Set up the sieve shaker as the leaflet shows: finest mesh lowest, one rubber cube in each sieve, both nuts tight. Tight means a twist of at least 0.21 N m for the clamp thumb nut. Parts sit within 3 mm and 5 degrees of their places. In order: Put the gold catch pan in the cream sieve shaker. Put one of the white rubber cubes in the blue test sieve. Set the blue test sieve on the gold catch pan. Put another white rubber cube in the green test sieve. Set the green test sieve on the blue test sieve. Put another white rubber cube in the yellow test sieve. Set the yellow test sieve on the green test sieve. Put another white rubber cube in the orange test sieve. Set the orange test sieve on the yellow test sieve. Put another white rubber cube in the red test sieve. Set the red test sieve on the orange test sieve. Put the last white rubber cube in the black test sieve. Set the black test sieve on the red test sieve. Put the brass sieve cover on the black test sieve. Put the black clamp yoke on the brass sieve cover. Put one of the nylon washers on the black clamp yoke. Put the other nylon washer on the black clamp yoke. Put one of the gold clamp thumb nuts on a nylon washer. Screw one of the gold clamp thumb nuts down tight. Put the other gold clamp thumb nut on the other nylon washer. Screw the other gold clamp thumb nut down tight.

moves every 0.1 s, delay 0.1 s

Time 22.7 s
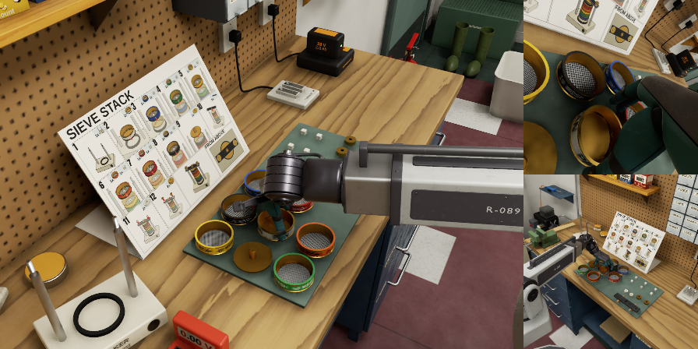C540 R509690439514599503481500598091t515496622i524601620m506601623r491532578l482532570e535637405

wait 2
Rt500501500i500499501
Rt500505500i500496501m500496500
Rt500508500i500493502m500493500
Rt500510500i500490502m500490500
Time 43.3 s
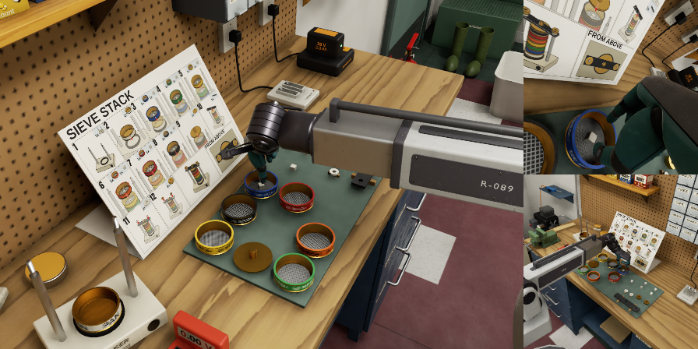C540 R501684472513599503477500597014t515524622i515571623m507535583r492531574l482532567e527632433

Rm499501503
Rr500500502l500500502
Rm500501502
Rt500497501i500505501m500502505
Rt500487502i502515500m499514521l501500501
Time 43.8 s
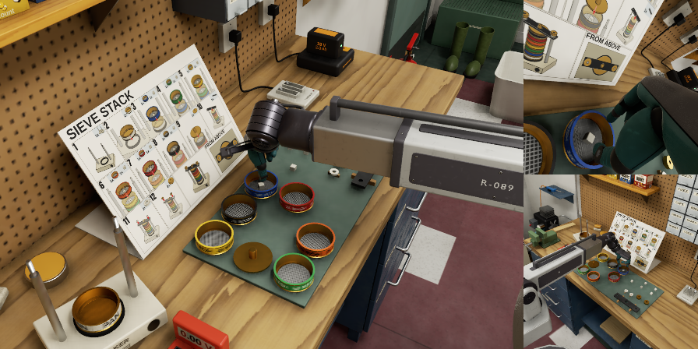C540 R501683472513599503477500597016t515523622i515572623m506536587r492531578l481532570e527631433

Rt500475501i505525498m498534533
Rt500472499i505524496m498553530
Rt500478498i506518496m501551517
Rm502537504
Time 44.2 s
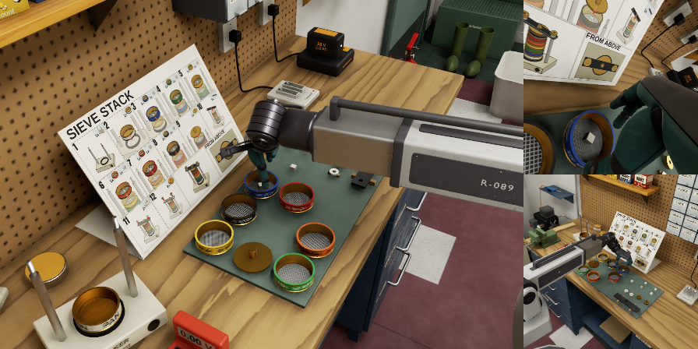C540 R501683472513599503477500597083t515495623i521600620m504586623r492531578l482532570e527631433

Ri503504499m502519500
hold
Rt500501500i501498501m500498500
R501502501500497500500t500505500i500496501
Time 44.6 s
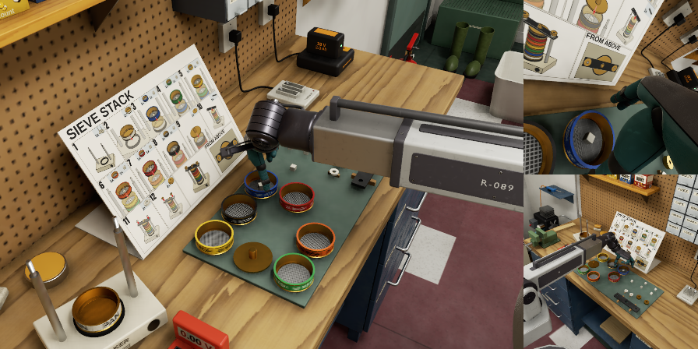C540 R501683472513599503477500597093t515490622i524603619m506604623r492531578l482532570e527631433

R502504501500494499500t500506501i500498501m500498500r500500499
R502510501t500501500m500499500r499500500
R501516500500498500500t500499500i500502499
R500518500t500507500i500499500m500496500r500500499l500500499
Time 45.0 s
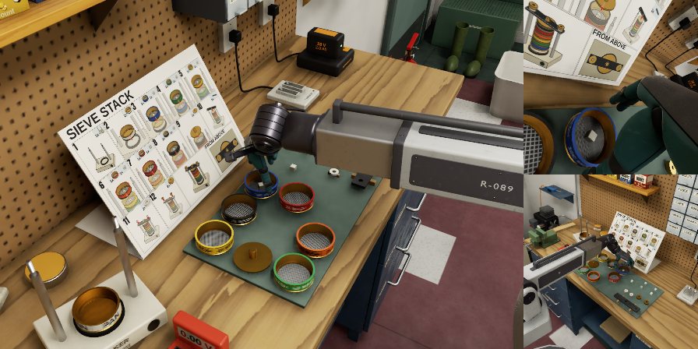C540 R502687472514599504471500596092t515494622i524601620m506601623r491531578l482532570e528635433

R500516501t500500499i500499500m500499500r501500500l500500501
R500510501t500502500m500499500
Rt500497500i500499501m500501500
Rt500499500r499500500
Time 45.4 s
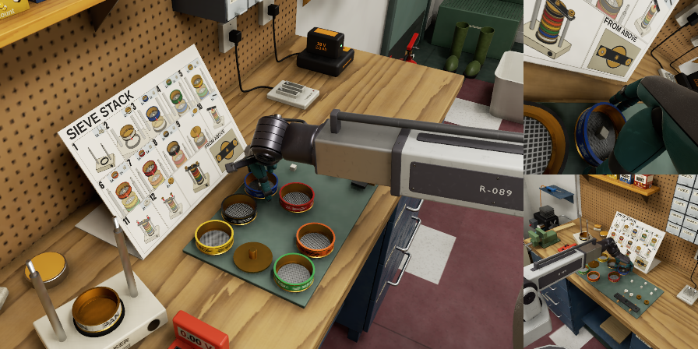C540 R502692472514599504471500596089t515496622i524600620m506599623r492532578l482532571e528638433

Rt500501500i500502500m500499500
Rt500505500i500499500m500495500
Rt500509500i500496501m500491500
Rt500510500i500492502m500490500
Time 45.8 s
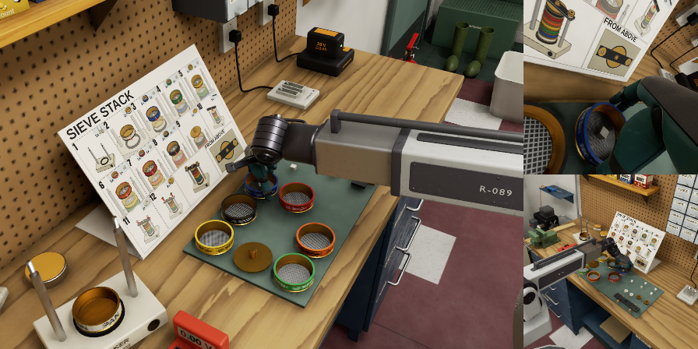C540 R502692472514599504471500596085t515498622i524600620m506596623r491532579l481532571e528638433

Rt500504500m500495500
Rt500498500i500493502m500501500
Rt500502500i500492501m500498500
Rt500510500i500490501m500495500r500499497l501500498
Rt501520499i499489501m500491499r501499496l502499496
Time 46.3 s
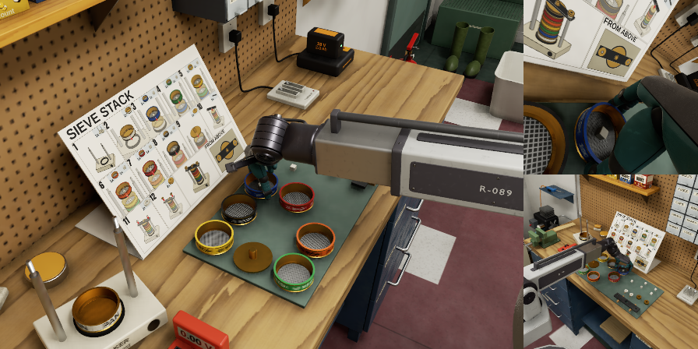C540 R502692472514599504471500596076t515501622i524592622m506592623r491532579l481532571e528638433

Rt501522499i499490501m500492499
R500498501t502522499i499488501m500491499r500499496l502500496
R500490501r500499496l502500496
R500481501r500499496
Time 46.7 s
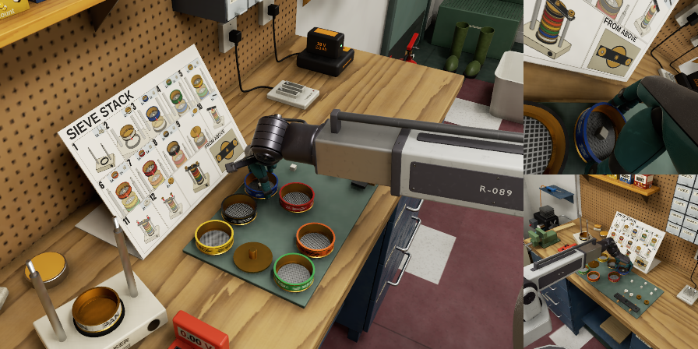C540 R502691472514599504471500596073t515503622i524590622m506590623r492530574l483531566e528637433

R500476501t501520499r500499496l501499496
R500478501r500499496l501499496
R500487501
R500496501r500499496l500500497
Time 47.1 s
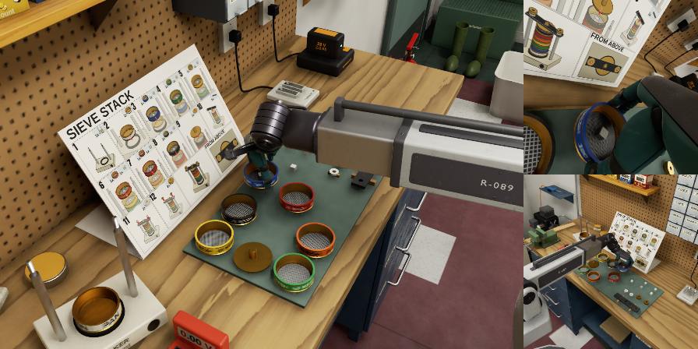C540 R502682472513599504471500596073t515502622i524590623m506589623r492529570l484530561e529630433

hold
Rr500499496
R499499500r500500496l500501499
R492494495500499500500
R483488489500497500500
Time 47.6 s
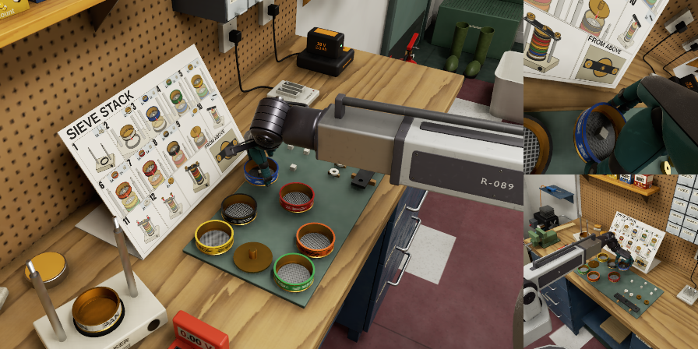C540 R501681471514599504471500596073t515502622i524590623m506589623r492528566l483531557e528629432

R474481481500496500500
R467477475500495500500
R464474472500495500500
R464474470499495500500
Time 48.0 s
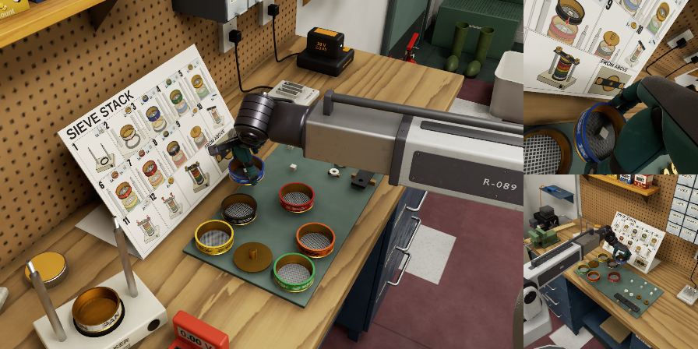C540 R490673463513599505465500594073t515502622i524590623m506589623r492528565l483531557e517622424

R466473468499494500500
R467473467499494500500
R468473467500494501500
R468473466500494501500
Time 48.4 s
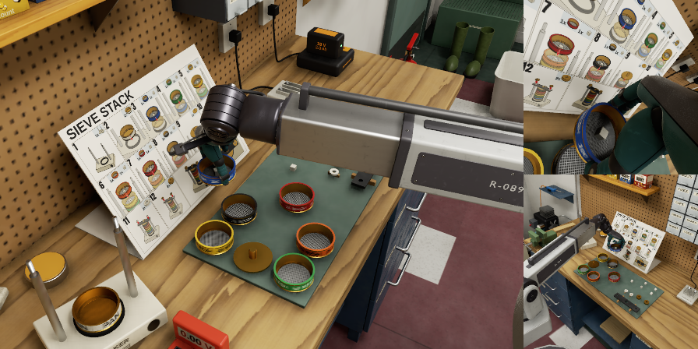C540 R475662449513599506458500591073t515502622i524590623m506589623r492528565l483531557e506612414

R470474465500494500500
R471473464499494500500
R472474463499494500500
R472473462499494501500
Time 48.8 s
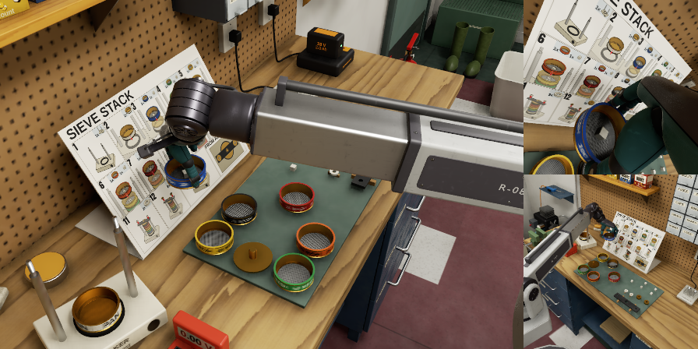C540 R464652436513599507451500587073t515502622i524590623m506589623r492528565l483531557e498605405

R473474462500495501500t502521499i498488501r500501498l501500500
R473473463500494500500
R472474462500494500500
R472474462499494500500
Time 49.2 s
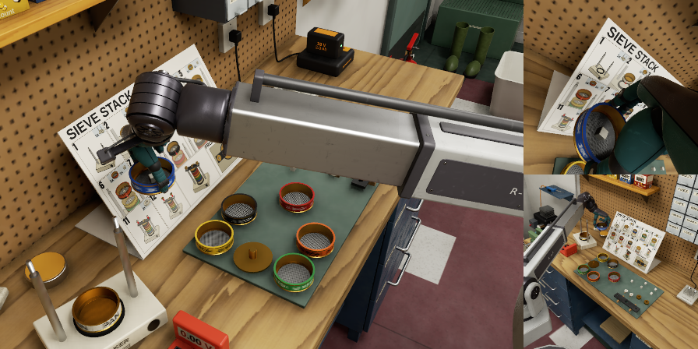C540 R451640417512599508443500582073t516502622i524590623m506589623r492529564l483531556e486593388

R474476461499494500500
R475480459499494500500
R476484455500494501500
R478490454500494501500
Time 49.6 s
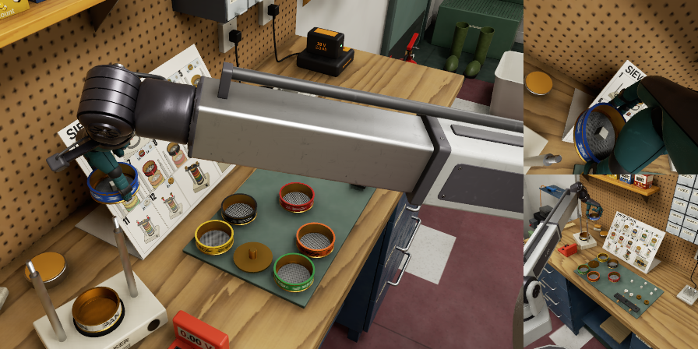C540 R439630400511599509436500577073t516502622i524590623m506589623r493529564l483531556e477585374

R481501454499494501500
R483513458499494500500
R490531473
R496545489
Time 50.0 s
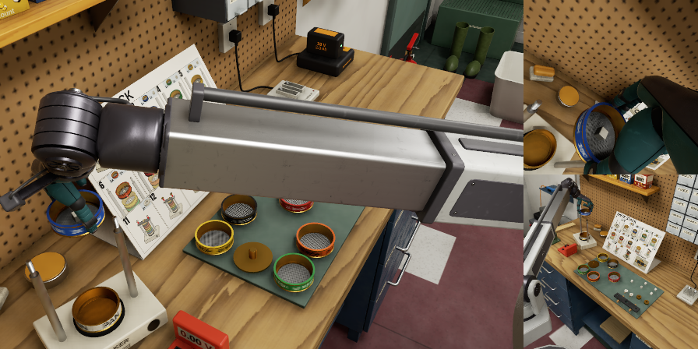C540 R432631383510599510431500572073t516502622i524590623m506589623r493529564l483531556e473586362

R500553499
R500554502
R500552502
R500549502
